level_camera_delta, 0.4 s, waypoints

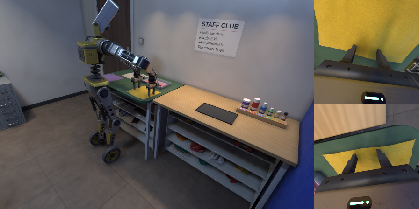R -15 636 1399, 0 100 0, -63 0 -78, 57. L -171 636 1538, 0 100 0, -63 0 -77, 57. Base. Camera 1451, 3 47 88, 100 -6 0

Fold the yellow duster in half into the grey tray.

R500505500500500500499 L500505500500500500499 B500500500
